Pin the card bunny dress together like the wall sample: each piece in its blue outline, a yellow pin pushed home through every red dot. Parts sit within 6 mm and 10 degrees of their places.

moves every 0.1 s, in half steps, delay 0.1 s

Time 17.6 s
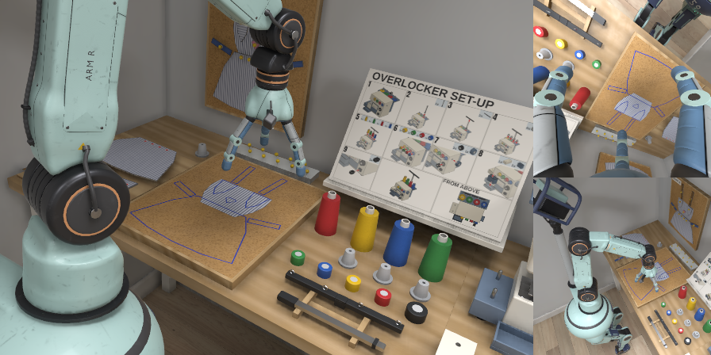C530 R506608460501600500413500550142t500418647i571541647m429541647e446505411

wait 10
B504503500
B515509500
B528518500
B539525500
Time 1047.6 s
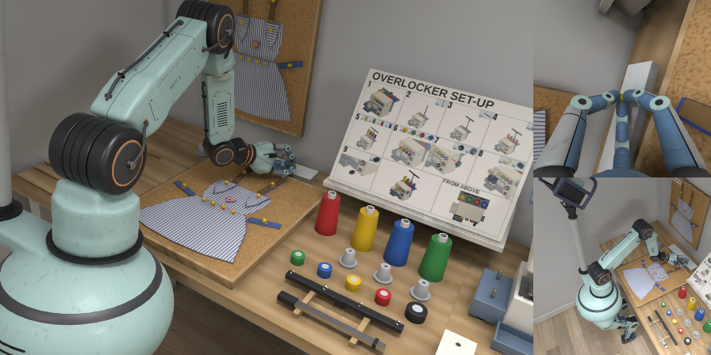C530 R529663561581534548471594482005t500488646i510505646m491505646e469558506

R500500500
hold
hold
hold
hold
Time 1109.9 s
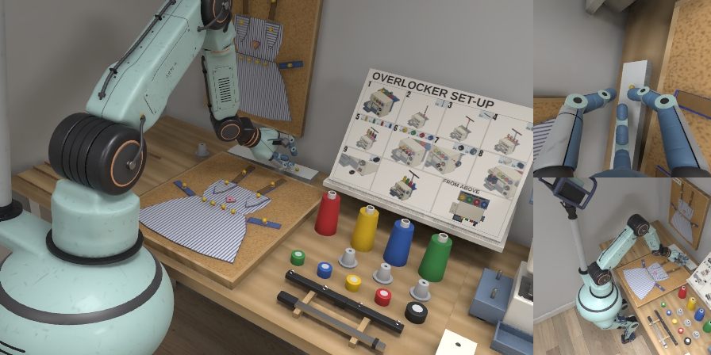C530 R527656558571557542448582477019t500482647i515509647m485509647e467543497

hold
R500500500
hold
hold
R504500501497504508500
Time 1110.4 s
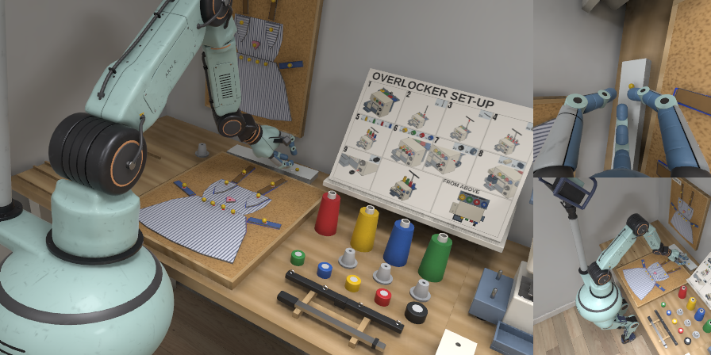C530 R527656558570558542446581477019t500482647i515509647m485509647e467542496

R506498502495506516500
R509498502494506524500
R512498501492508530500
R512496504493510532500
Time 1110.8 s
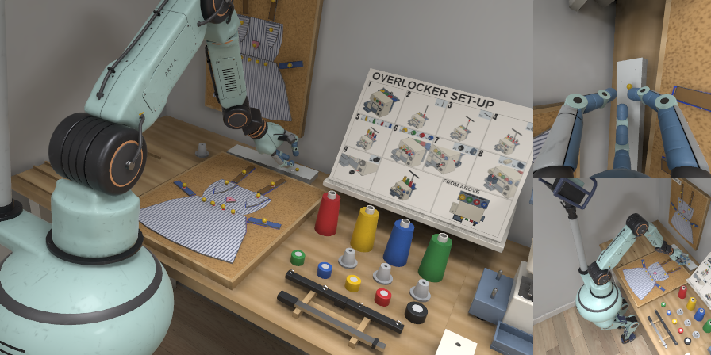C530 R528656558561571535433570476019t500482647i515509647m485509647e469539493

R511496506493510532500
R509498505491510528500
R509498505492508527500
R510500503492508527500t500501500
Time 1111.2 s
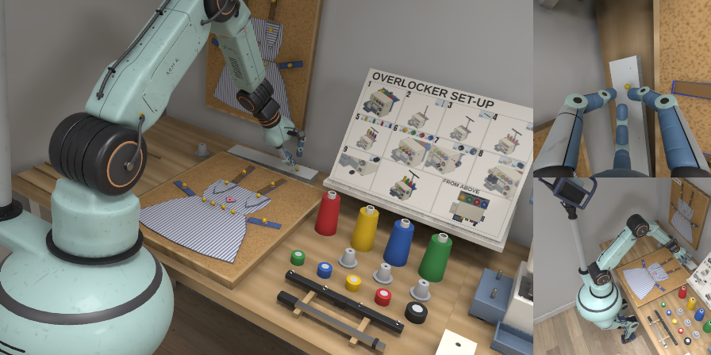C530 R530656559547584527418553478019t500482647i515509647m485509647e472539491

R510502503492510527500
R509506505489512527500
R508508506487512530500
R508510506488510531500
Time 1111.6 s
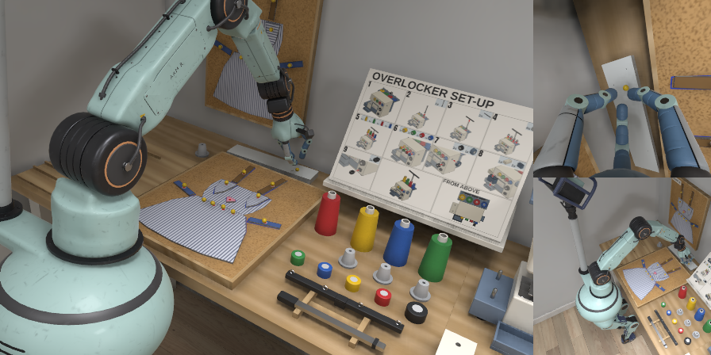C530 R532657560531594517407533482019t500483647i515509647m485509647e476543493

R508510506490512530500
R511508506488512529500
R511508506486512527500
R511510506488512526500
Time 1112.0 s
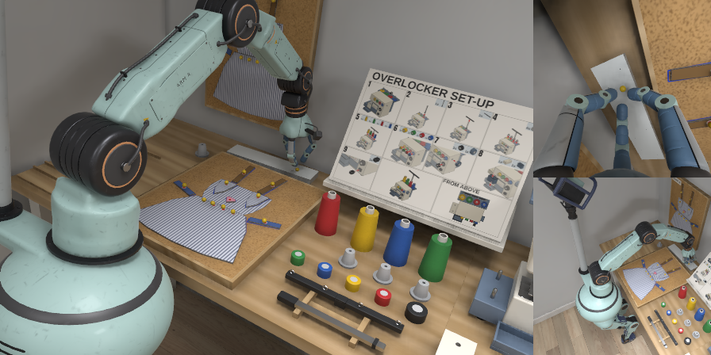C530 R534659561511599506401511489018t500483647i515509647m485509647e483554496

R509508505490510520500
R506504502492506514500
hold
hold
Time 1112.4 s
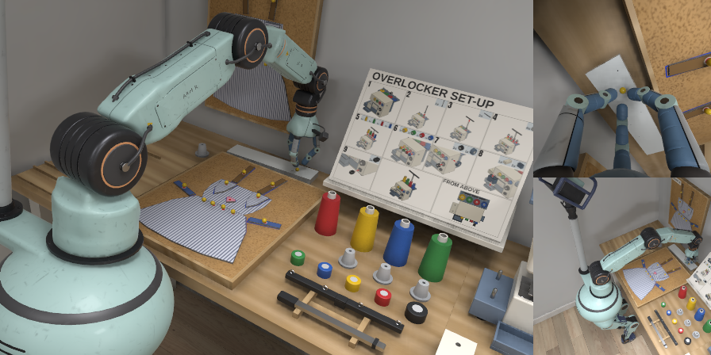C530 R535660561500600500400500494018t500483647i515509647m485509647e487562498

hold
R500506500500494500500i499499500m501500500
R501510498500486500500
R501514498501480498500
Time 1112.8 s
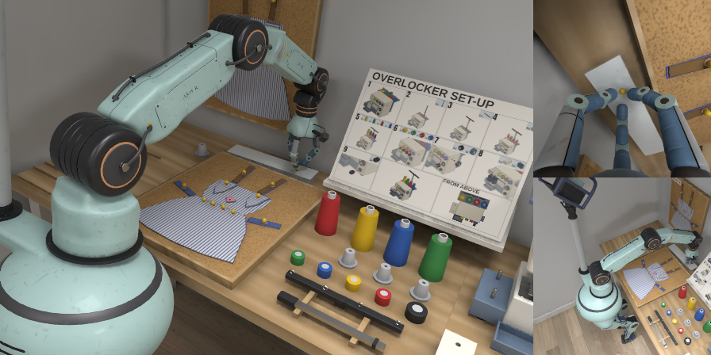C530 R535661561500600500401500489018t500483647i515508647m485509647e487563498

R501516498503478500500
R498514499502480501500
R500510500500486500500
R500506500
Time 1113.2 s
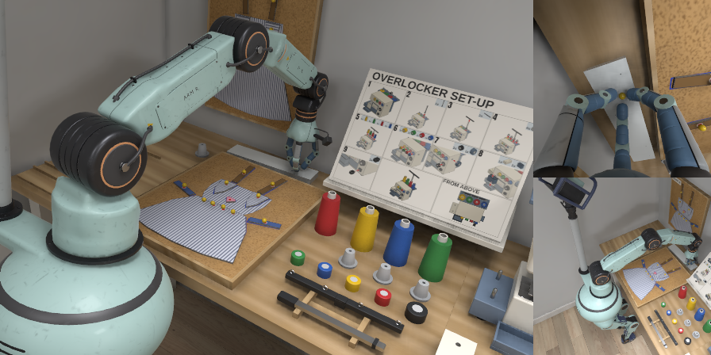C530 R535664561500600500403500475017t500483647i514508647m486509647e487564498

R500502500500498500500
hold
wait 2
R500502500
hold
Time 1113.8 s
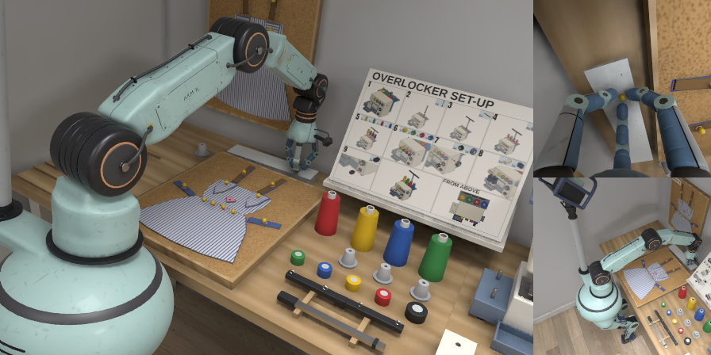C530 R535664561500600500404500474017t500483647i514508647m486509647e487564498

R500504500
R500504500
R500504500
hold
